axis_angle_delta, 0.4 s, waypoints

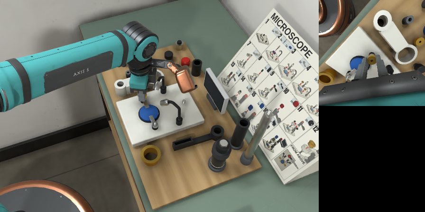R 516 319 74, 0 0 -100, 27 96 0, 23. Camera 488 -284 864, 8 57 -82, 99 -14 -1

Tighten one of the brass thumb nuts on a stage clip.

position: 0.1 0.0 0.0; rotation: 0.00 0.00 1.00 26.1; gripper: 3.8
